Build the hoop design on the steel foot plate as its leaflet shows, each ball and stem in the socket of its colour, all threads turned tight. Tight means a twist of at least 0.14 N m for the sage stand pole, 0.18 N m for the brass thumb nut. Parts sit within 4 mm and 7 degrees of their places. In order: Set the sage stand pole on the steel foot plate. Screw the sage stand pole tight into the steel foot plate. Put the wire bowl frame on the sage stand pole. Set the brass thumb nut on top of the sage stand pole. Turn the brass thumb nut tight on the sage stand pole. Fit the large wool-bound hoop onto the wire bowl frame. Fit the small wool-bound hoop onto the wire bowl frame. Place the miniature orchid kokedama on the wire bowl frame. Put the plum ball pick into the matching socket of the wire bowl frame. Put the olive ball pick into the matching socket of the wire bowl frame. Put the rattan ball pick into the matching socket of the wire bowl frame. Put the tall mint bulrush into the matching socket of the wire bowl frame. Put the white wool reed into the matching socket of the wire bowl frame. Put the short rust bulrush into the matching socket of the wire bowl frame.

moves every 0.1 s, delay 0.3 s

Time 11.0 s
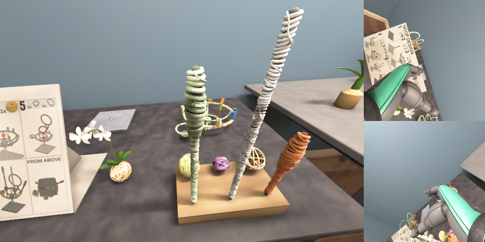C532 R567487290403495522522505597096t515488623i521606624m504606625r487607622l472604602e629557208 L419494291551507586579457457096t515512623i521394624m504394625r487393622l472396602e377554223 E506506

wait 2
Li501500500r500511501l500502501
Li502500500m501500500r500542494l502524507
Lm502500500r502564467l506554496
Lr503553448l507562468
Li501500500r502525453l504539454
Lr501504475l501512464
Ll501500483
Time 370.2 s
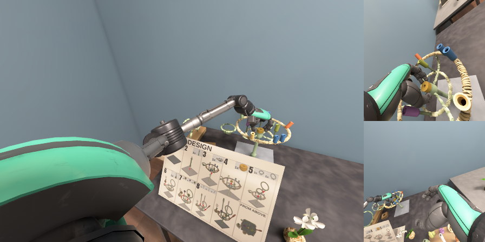C532 R630523237456559568585501553060t515509624i524585625m507585625r490540566l479539560e580520128 L591604383519597515402519500033t515478624i524429625m506429625r490460566l479461559e489567333 E548528

R508494478503506501500e487503492
R506495481503505501500e489503493
R505496484502504501500e491503495
R504497488501503501500e493502496
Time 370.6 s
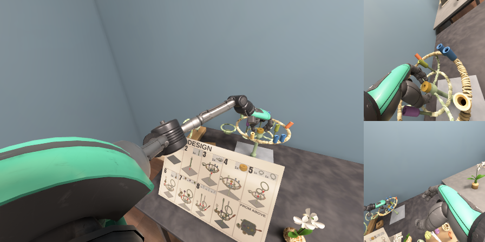C531 R635520227464556574590500543060t515509624i524585625m507585625r490540566l479539560e573520124 L591604383519597515402519500033t515478624i524429625m506429625r490460566l479461559e489567333 E548528

R503498491501502500500e495502497
R501499495501501500500
hold
hold
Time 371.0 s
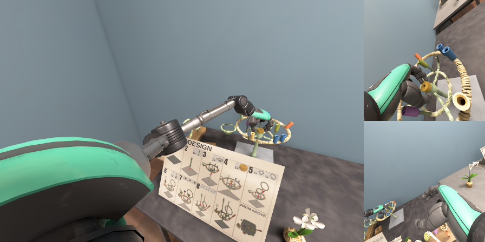C531 R637518220468553578593500538060t515509624i524585625m507585625r490540566l479539560e569521122 L592604383519597515402519500033t515478624i524429625m506429625r490460566l479461559e489567333 E548528

hold
R499499502
R495497509
R487494521499498499500e504492505
R479492533499496499500e506486508
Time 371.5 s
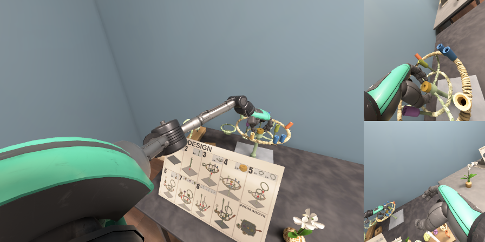C531 R637518220468553579593500537060t515509624i524585625m507585625r490540566l479539560e568522121 L592604383519597515402519500033t515478624i524429625m506429625r490460566l479461559e489567333 E548528

R472492540499495499500e508484510
R469493541499494500500e508485509
R472496534500495500500e508488509
R480499523500496500500e505493506
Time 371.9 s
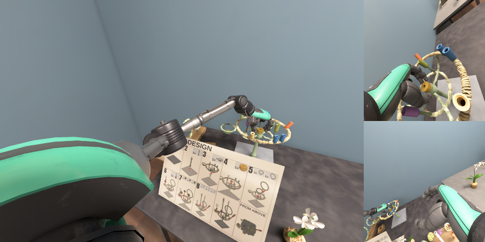C531 R631516230466554577591500541060t515509624i524585625m507585625r490540566l479539560e570518123 L591604383519597515402519500033t515478624i524429625m506429625r490460566l479461559e489567333 E548528

R490499510
hold
R500499500
hold
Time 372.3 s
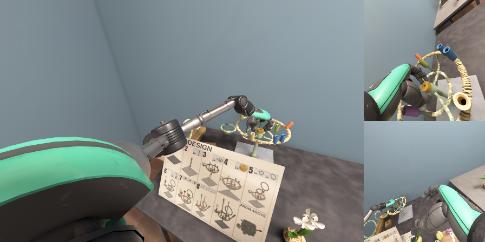C532 R620515242460555573588500547060t515509624i524585625m507585625r490540566l479539560e573513127 L592604383519597515402519500033t515478624i524429625m506429625r490460566l479461559e489567333 E548528

hold
R499500501
R498501503500499500500
R495504507499497500500
R492508511498495500500
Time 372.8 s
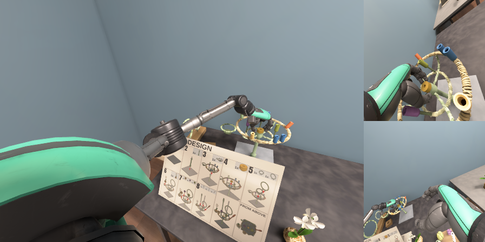C532 R620514243461555574588500547060t515509624i524585625m507585625r490540566l479539560e573513127 L591604383519597515402519500033t515478624i524429625m506429625r490460566l479461559e489567333 E548528

R489510515497494500500
R486512518497493500500e517505508
R484514520497492500500e521510509
R483515520498492500500e522513510
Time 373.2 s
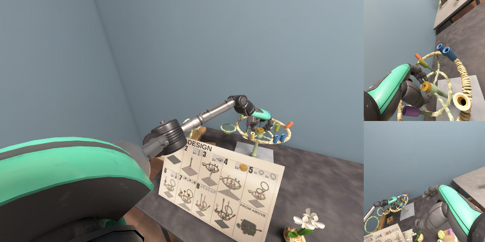C532 R617517246457556570586501552060t515509624i524585625m507585625r490540566l479539560e575513128 L591604383519597515402519500033t515478624i524429625m506429625r490460566l479461559e489567333 E548528

R483516519499492500500e521515511
R483515517499492500500e520519509
R484514514500492501500e519523508
R488513510502494501500e517527508
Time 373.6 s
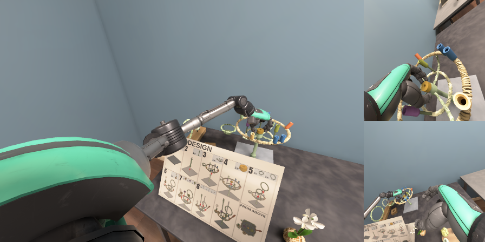C531 R610524254449559563579503561060t515509624i524585625m507585625r490540566l479539560e584517132 L592604383519597515402519500033t515478624i524429625m506429625r490460566l479461559e489567333 E548528

R492512506503496501500e513531504
R496510501503498501500e509531502
R501510497503500501500e504530499
R506509493503503501500e500531497 Le501500500
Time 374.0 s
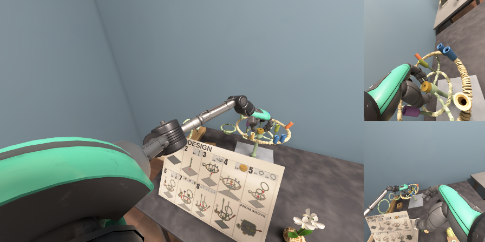C532 R604530260442558558572503569060t515509624i524585625m507585625r490540566l479539560e592526136 L592604383519597515402519500033t515478624i524429625m506429625r490460566l479461559e489567333 E548528

R510509490503505501500e497530495
R514510486502507501500e492527492
R516509484502508500500e489523491
R516510482501508500500e487519490
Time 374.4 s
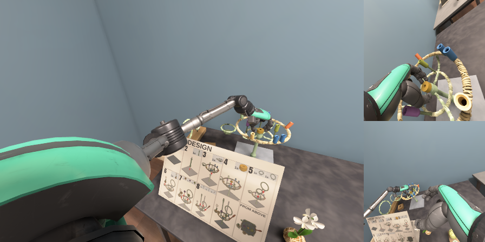C531 R606534258443555561574501568060t515509624i524585625m507585625r490540566l479539560e594539136 L592604383519597515402519500033t515478624i524429625m506429625r490460566l479461559e489567333 E548528

R516510481500508500500e486516489
R516509481499508499500e486512490
R514507483499508499500e487509491
R511506485499507499500e488506492
